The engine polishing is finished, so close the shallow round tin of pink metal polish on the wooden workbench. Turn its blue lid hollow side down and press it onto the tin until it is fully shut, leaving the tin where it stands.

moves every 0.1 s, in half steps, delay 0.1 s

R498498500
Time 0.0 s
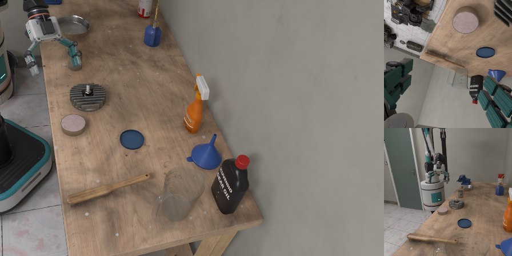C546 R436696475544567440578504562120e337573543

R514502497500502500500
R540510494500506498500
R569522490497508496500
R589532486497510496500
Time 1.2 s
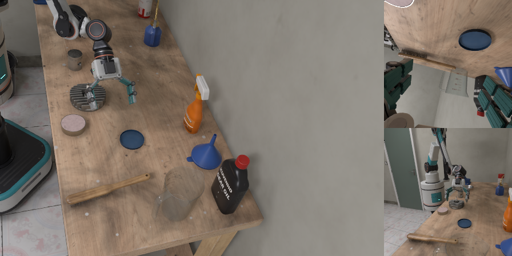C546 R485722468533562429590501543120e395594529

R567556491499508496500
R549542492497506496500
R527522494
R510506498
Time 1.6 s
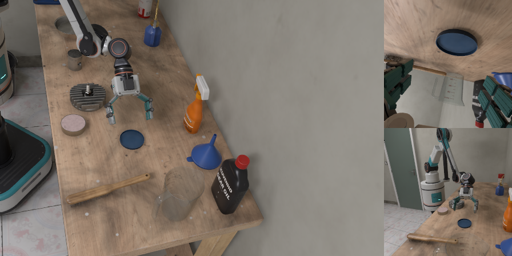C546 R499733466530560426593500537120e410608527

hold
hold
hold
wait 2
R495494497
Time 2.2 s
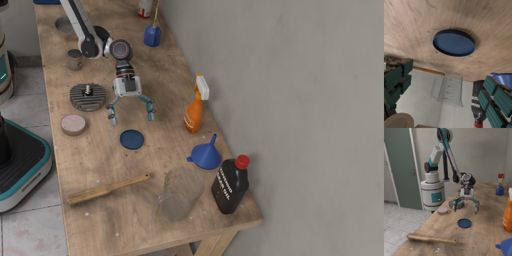C546 R500734466530561426593500538120e412610527

hold
hold
hold
R502524491500500500492
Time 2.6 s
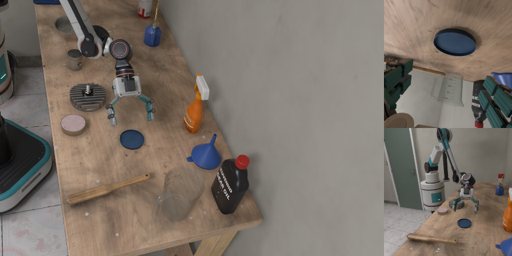C546 R499733466530561426593500538120e411610527

R505550485500500500485
R507552482
R504540487502500500487
R499524494
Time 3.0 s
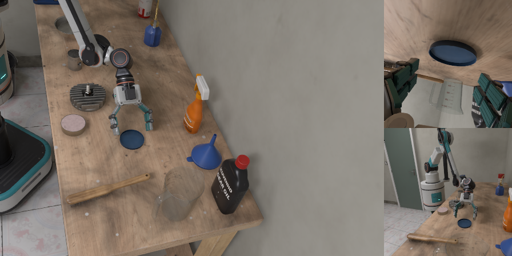C546 R501742463530560426593500538104e417617525

R497514496
hold
hold
R498498498500500500495
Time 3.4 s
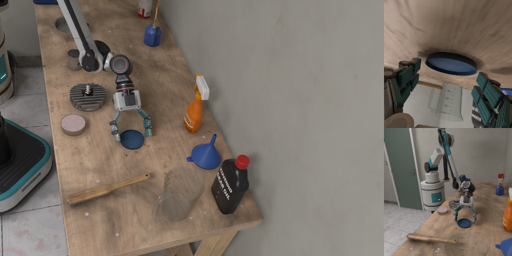C546 R501747462530561427593500538100e419620524

hold
hold
R498496500500500500487
hold
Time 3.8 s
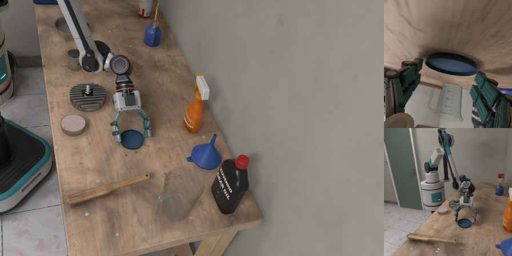C546 R501747462530561427593500538095e419620524

hold
hold
R498496498500500500493
R498488498500500500504
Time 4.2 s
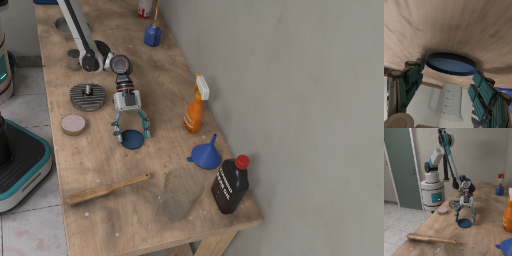C546 R501747462530561426593500538089e419620524

R498476498
R496462501
R496456501
R498470498
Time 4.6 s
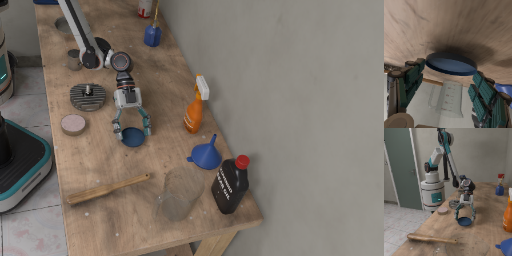C546 R501742462530561427593500538089e416616524

hold
hold
hold
R495478497507514484500
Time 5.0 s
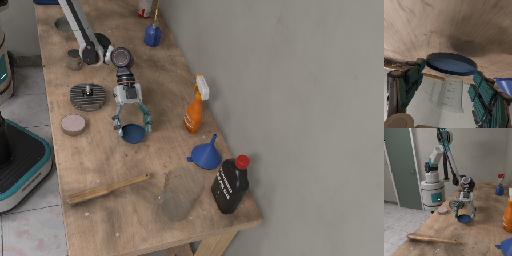C546 R501739462530561426593500538089e415614525

R492460491513528465500
R487458488522544447500
R485468487527556431500
R485480487529562423500
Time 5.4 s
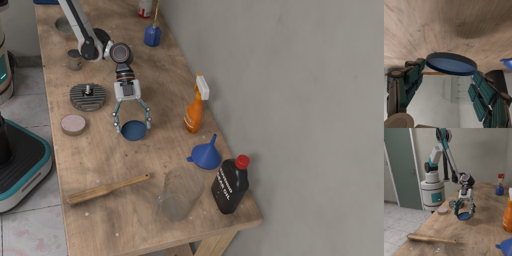C546 R500733461530561427595473516089e411609525

R488488490531566418500
R489496494532568418500
R491502496532566418500
R497510495532566418500
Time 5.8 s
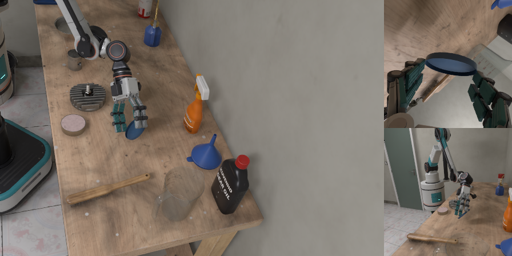C546 R498730459530560426556426463089e409608524

R499514496534566418500
R504518499534566418500
R508520500534566416500
R512522500532566418500
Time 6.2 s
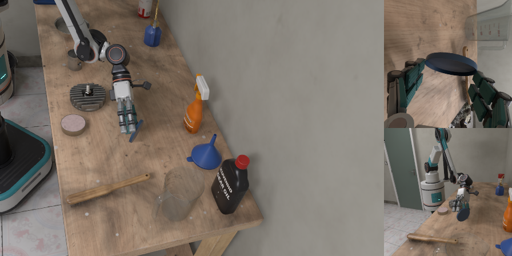C546 R498734458530560426478429434089e411610523

R513524502533562422500
R511524504529554431500
R509524504523546440500
R505522505516532460500
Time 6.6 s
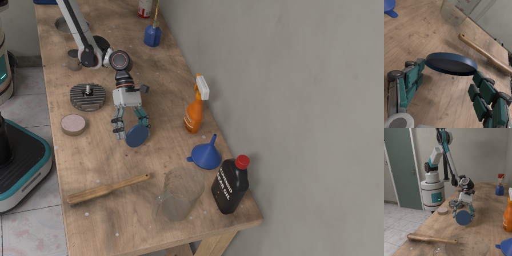C546 R501740459530559425418477448089e415616523

R500518508510518478500
R493514514504508489500
R489512518504502497500
R488508523509500502500
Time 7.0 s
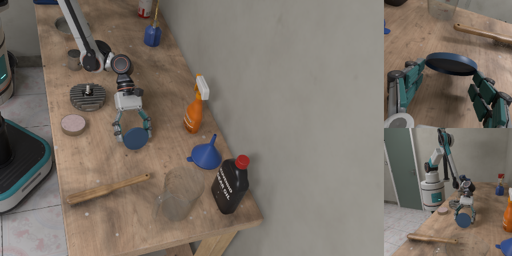C546 R502744460530559425407499462089e418620524

R489504525516500507500
R489502525527500511500
R488500523535500513500
R489500518542500516500
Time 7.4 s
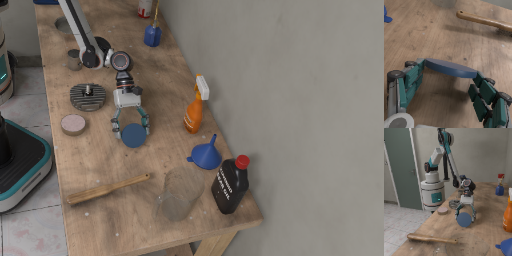C546 R500746466527568432407499463089e416616525

R489500516547500519500
R491502514549498521500
R494502509549500519500
R495502507544500518500
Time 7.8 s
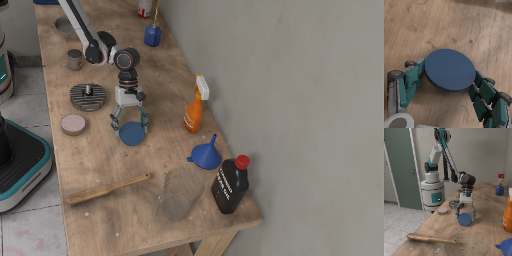C546 R498747470517587455407499463089e411611520

R495502505537500513500
R496500501524500507500
R496494499
R485480499502502502500
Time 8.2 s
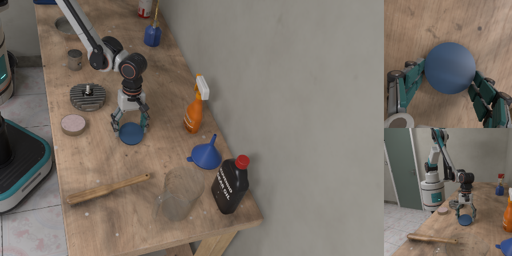C546 R497748472506599484407500462089e410612514

R475460497498508500500
R458440494496512499500
R441434491494514499500
R423452491494516499500
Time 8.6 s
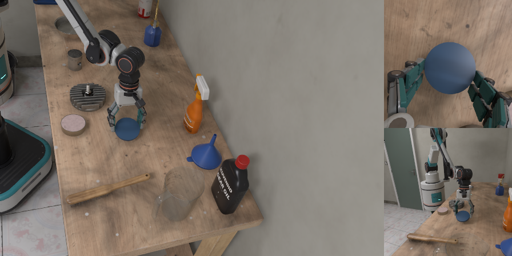C546 R492740472505599484405499467088e404606516

R410474489494520499500
R403488487494520499500
R399496486494520499500
R397498486494520499500
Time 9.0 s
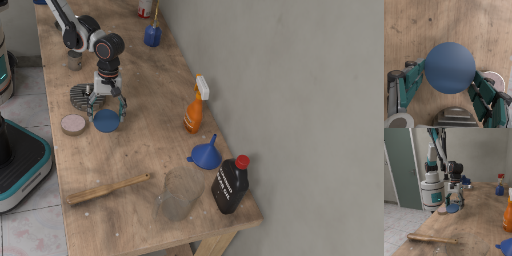C546 R476733470504598479402500479088e393595518

R399498486494518499500
R418498490494516501500
R442498493496512501500
R471498496
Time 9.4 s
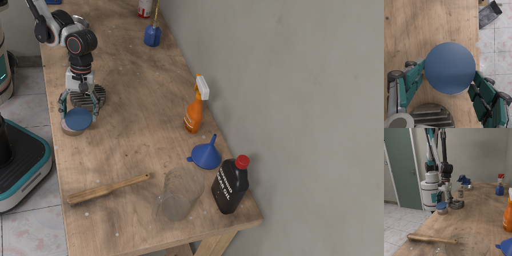C546 R452733467502596474400501495088e384590518

hold
R498498500
hold
hold
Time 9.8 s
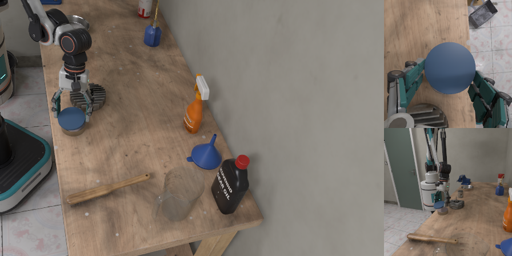C546 R449733466501596473400500497088e383589518

hold
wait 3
R498512511501500504500
R498526521502500508500
R498534523
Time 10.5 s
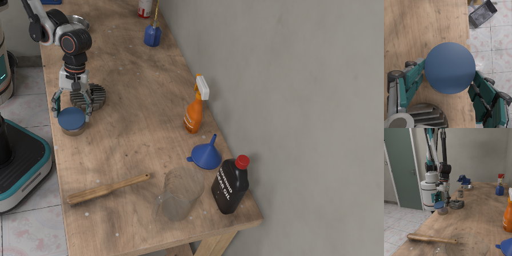C546 R449734467500596473400499497088e384590518

R498536521
R495530515
R496522511
R498512511
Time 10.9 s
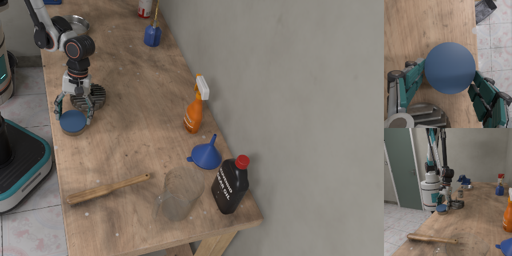C546 R449742472498596473400497497088e390594517

R498504509
R498500509
R497500507
R499502504
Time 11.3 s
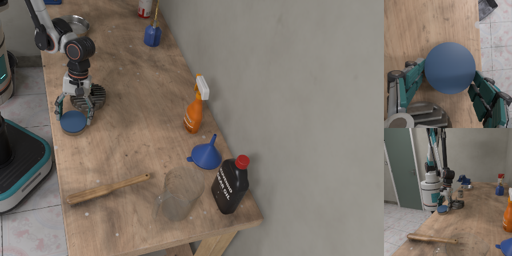C546 R448744474498596473400497497088e392595517

R498506502502500500490
R498508502
R498508500
R498508500500500500500
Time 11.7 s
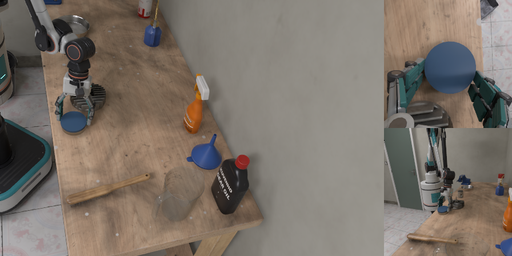C546 R448746475498596474400497497088e393596517

R498510498
R498510498
R498512498
R498512498
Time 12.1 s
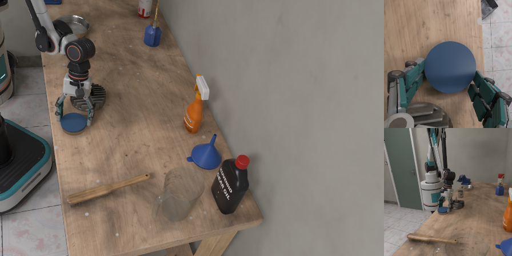C546 R448747475498596472400497497088e394597517

hold
hold
R498504498
R498498498
R498494498
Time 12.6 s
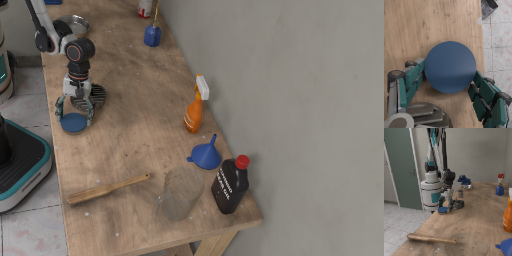C546 R448747475498596472400497497088e394597517

R498490498
R498490500
R498492500
hold
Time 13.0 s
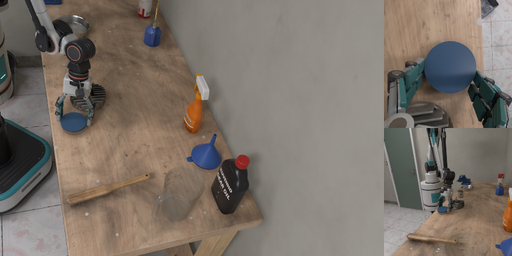C546 R448746474497596474400496497088e393596517

hold
R498502500
R498506500500500500518
R498504500
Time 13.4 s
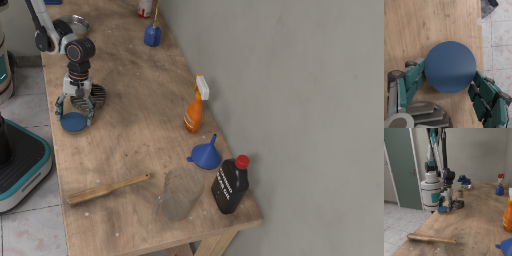C546 R448746474497596474400496497088e393596517

hold
hold
hold
hold
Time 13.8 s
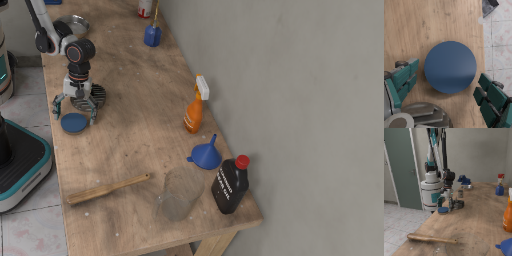C546 R449747475497596474400496497106e394597516

R498494500500500500504
R496478503
R497458507498500498504
R496446513489500498500
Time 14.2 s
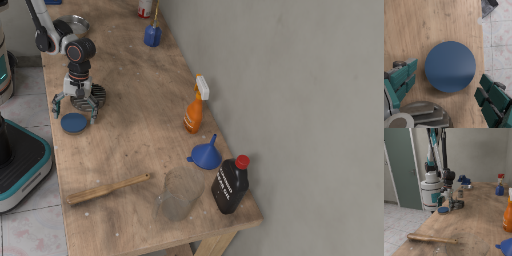C546 R449746475497596474400496497110e393595517

R498442521479500498500
R499442525471500496500
R499446525466500495504
R496448523467498497500
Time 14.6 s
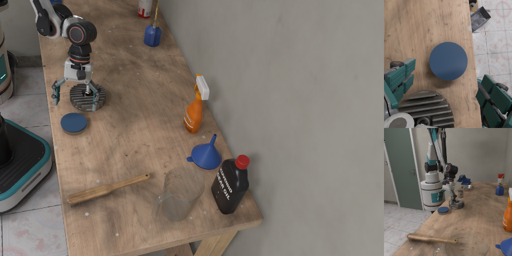C546 R448733479499592460400498497114e385588526

R496448523467498497500
R498456519471500496500
R499466515479500498500
R500482508487500498500
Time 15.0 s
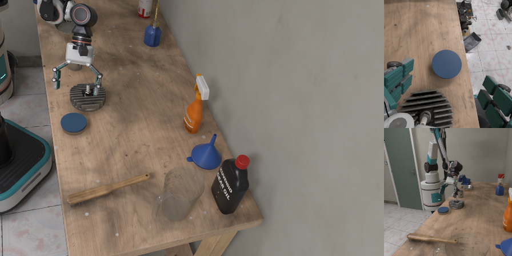C546 R448723484502580440400500497118e382585535

hold
R498498498500500500500
hold
hold
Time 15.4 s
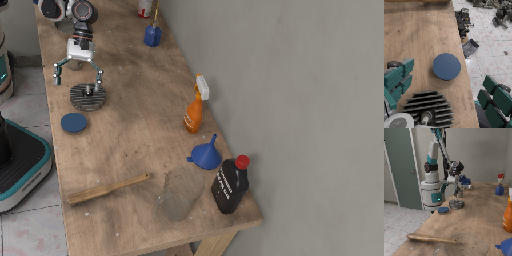C546 R448721485502577436400500497118e382585536

hold
hold
hold
hold
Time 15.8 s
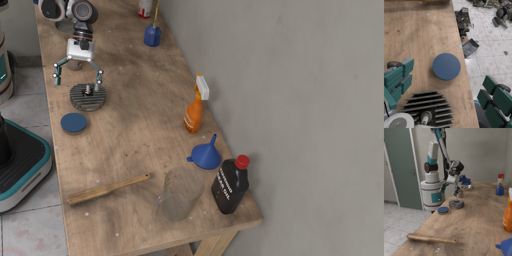C546 R448721485502577436400500497118e382585536

hold
hold
hold
